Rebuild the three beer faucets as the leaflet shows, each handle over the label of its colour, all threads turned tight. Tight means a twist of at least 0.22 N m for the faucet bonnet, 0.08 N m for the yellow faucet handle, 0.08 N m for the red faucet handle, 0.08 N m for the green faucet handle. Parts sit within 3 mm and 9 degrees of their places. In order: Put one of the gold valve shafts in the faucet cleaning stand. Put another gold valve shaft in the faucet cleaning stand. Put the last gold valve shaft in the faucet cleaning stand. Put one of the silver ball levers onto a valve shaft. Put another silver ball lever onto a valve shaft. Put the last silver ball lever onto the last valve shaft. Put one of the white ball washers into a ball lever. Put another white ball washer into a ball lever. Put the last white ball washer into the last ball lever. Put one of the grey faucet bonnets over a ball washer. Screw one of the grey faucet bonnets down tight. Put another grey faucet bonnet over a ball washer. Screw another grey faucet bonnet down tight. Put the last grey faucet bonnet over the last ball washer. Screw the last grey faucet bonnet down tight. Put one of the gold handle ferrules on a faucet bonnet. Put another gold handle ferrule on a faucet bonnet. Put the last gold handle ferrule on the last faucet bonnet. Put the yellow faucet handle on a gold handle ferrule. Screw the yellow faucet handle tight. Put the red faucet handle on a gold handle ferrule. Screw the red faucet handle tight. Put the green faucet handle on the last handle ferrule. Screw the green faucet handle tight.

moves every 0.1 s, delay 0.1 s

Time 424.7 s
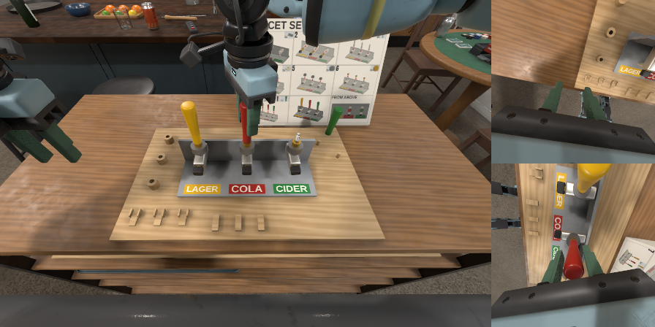C551 R500566328499600500453499588036e570505295 L420563304500600501600500501040e363528255 E500551

R500500500500443500500
R500500500500442500500e502508503
R500500500500442500500
R500500500500443500500
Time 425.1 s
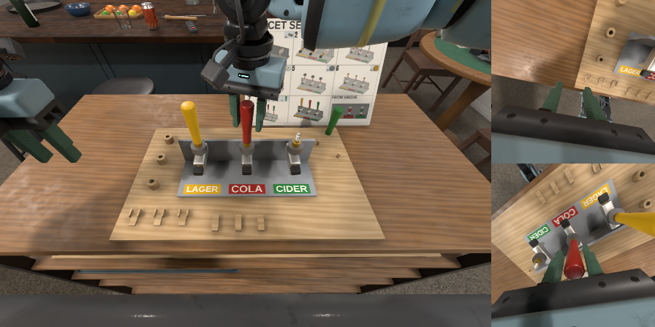C551 R500566328499600500402499520036e571510297 L420563304500600501600500501040e363528255 E500551

R500500500500443500500
R500500500500443500500
R500500500500442500500
R500500500500442500500e500506502
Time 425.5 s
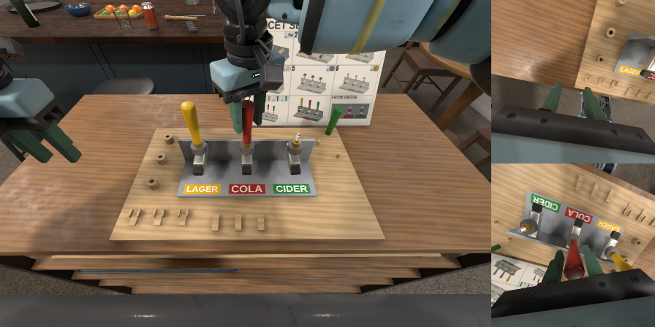C551 R500566328499600500422499437036e571515298 L420563304500600501600500501040e363528255 E500551

R500500500500443500500
R500500500500443500500
R500501500500443500500
R500500500500443500500
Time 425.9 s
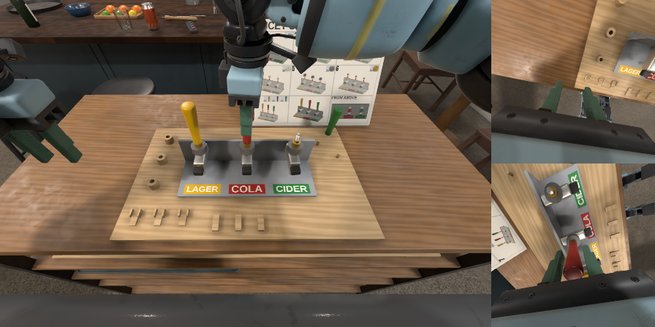C551 R500566328499600500498500400036e571518300 L420563304500600501600500501040e363528255 E500551

R500500500500443500500
R499500500500442500500e500505501
R500500500500442500500
R500500500500443500500
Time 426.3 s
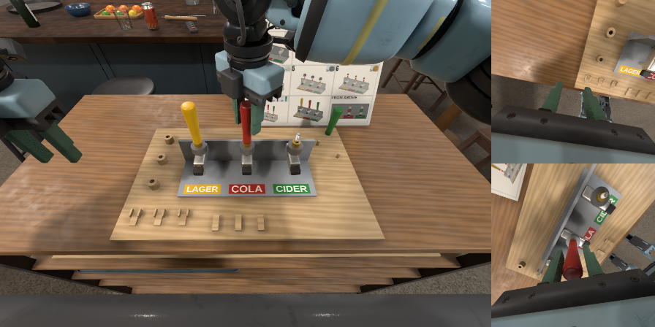C551 R500566328499600500568501427036e571522300 L420563304500600501600500501040e363528255 E500551

R500501500500443500500
R500500500500442500500
R500500500500442500500
R500500500500443500500e499503501
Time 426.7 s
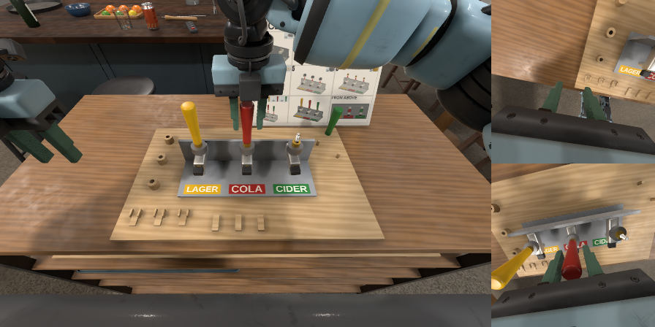C551 R500566328499600500599501516036e571525301 L420563304500600501600500501040e363528255 E500551

R500500500500443499500
R500499500500446499483
R499500500500467500500
R500501500500488500500
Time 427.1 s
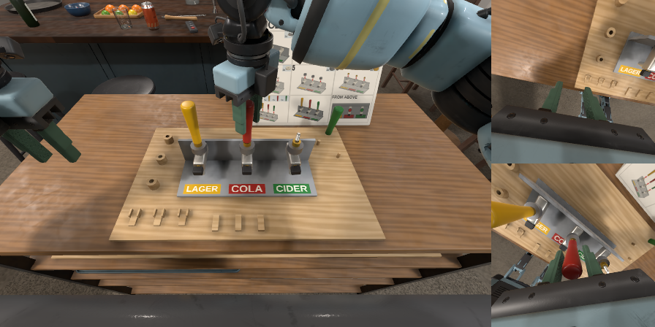C551 R500565328499600500562500579035e571526301 L420562304500600501600500501040e363528255 E500551

hold
hold
R500501500500501500492
hold
hold
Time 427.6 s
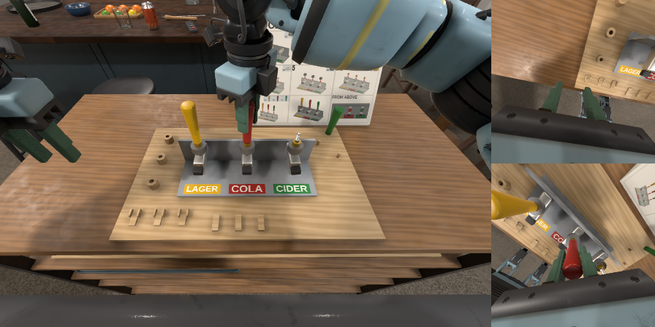C551 R500565328499600500553500585025e571526301 L420562304500600501600500501040e363528255 E500551

R500501500500524500500
R500501500500548500500
R500501500500557500500e502493498
R500501500500558500500
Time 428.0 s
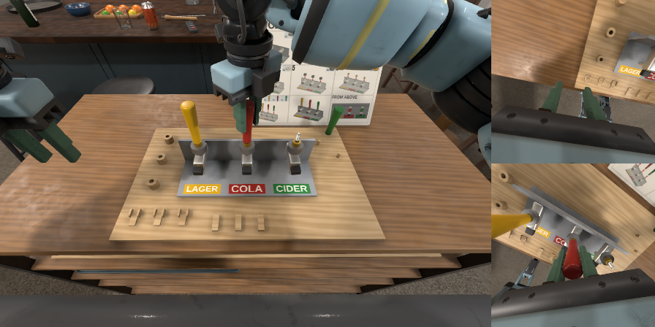C551 R500565328499600500580500561025e571526301 L420562304500600501600500501040e363528255 E500551

R500501501500558500500
R500501501500557500500
R500501501500557500500
R501501500500557500500
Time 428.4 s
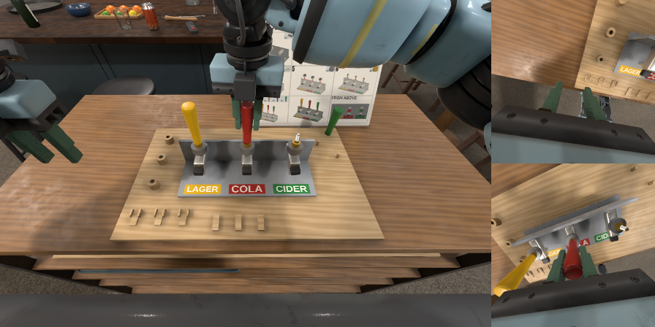C551 R500566329499600500597501478025e571524301 L420563304500600501600500501040e363528256 E500551

R501501500500558500500e502491498
R501501500500558500500
R501501500500558500500
R500501500500557500500
